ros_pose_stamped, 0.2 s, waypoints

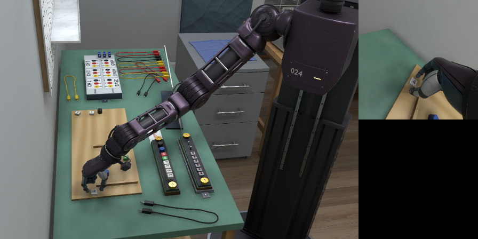R 553 -441 29, 0 0 -100, 72 -70 0, 17, tips 12 19 105, 13 60 106, 5 37 62, -8 34 55, -18 32 50. Base. Camera 1223 226 896, -73 -42 -54, -54 84 7
pose: {position: {x: 0.5533, y: -0.4410, z: 0.0286}, orientation: {x: -0.921, y: -0.389, z: -0.001, w: 0.002}}
gripper: {position: 0.0169}
thumb: {thumb_x: 0.0122, thumb_y: 0.0190, thumb_z: 0.1049}
index: {index_x: 0.0130, index_y: 0.0603, index_z: 0.1056}
middle: {middle_x: 0.0048, middle_y: 0.0366, middle_z: 0.0622}
ring: {ring_x: -0.0085, ring_y: 0.0339, ring_z: 0.0554}
little: {little_x: -0.0180, little_y: 0.0323, little_z: 0.0499}
base: {forward: 0.0000, left: 0.0000, turn_left: 0.000}

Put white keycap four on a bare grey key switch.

pose: {position: {x: 0.5525, y: -0.4405, z: 0.0218}, orientation: {x: -0.921, y: -0.389, z: -0.001, w: 0.001}}
gripper: {position: 0.0165}
thumb: {thumb_x: 0.0124, thumb_y: 0.0189, thumb_z: 0.1049}
index: {index_x: 0.0127, index_y: 0.0608, index_z: 0.1056}
middle: {middle_x: 0.0052, middle_y: 0.0366, middle_z: 0.0620}
ring: {ring_x: -0.0085, ring_y: 0.0339, ring_z: 0.0555}
little: {little_x: -0.0178, little_y: 0.0324, little_z: 0.0499}
